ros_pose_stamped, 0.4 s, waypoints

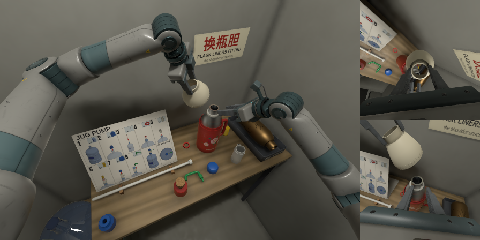R 670 -132 310, 59 50 -64, 65 -76 0, 41. L 686 26 421, 44 -27 -86, 87 -13 48, 56. Base. Camera 138 9 767, 70 8 -71, 12 -99 0
right_pose: {position: {x: 0.6698, y: -0.1320, z: 0.3103}, orientation: {x: -0.848, y: -0.313, z: -0.401, w: 0.146}}
right_gripper: {position: 0.0415}
left_pose: {position: {x: 0.6863, y: 0.0260, z: 0.4213}, orientation: {x: 0.747, y: 0.609, z: 0.089, w: 0.251}}
left_gripper: {position: 0.0564}
base: {forward: 0.0000, left: 0.0000, turn_left: 0.000}

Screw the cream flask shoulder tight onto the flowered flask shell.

right_pose: {position: {x: 0.6685, y: -0.1937, z: 0.2203}, orientation: {x: -0.844, y: -0.273, z: -0.440, w: 0.142}}
right_gripper: {position: 0.0357}
left_pose: {position: {x: 0.6969, y: -0.0621, z: 0.4165}, orientation: {x: 0.755, y: 0.653, z: 0.022, w: 0.058}}
left_gripper: {position: 0.0465}
base: {forward: 0.0001, left: -0.0007, turn_left: 0.000}
